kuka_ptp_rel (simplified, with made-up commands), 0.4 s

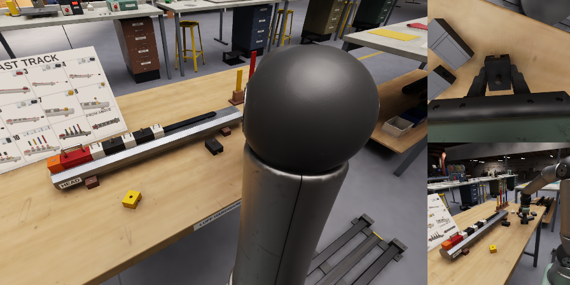R joints 5 4 -36 117 3 60 114, 346 -245 867, 0 0 -100, -41 91 0, 37. Torso joints 311. Base. Head -30 41. Camera 6 108 1331, 66 -37 -66, -49 -87 0

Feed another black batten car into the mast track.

PTP_REL {A1 -0.13, A2 -0.27, A3 0.29, A4 -1.88, A5 -0.26, A6 2.13, A7 -1.35}
GRIP(0.0)
